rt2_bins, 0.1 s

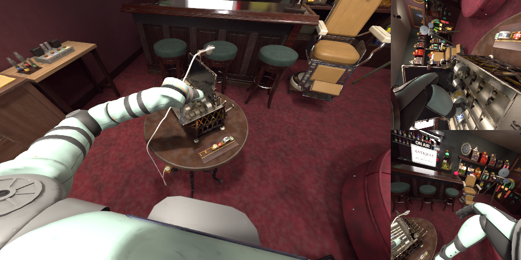R 306 -151 667, 27 40 -87, 82 -57 0, 81, tips 13 -10 103, 18 89 104, 3 90 105. L 511 110 198, 48 31 -82, -63 77 -8, 9, tips 14 -25 104, 14 -54 105, 5 -38 53. Base. Head 11 52. Camera 70 14 588, 60 12 -79, 19 -98 0

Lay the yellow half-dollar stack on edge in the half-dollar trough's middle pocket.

0 128 128 128 128 128 128 0 128 128 128 128 128 128 128 128 128 128 128 127 123 124 127 255 128 128 128 128 128 128 128 128 128 128 128 128 128 128
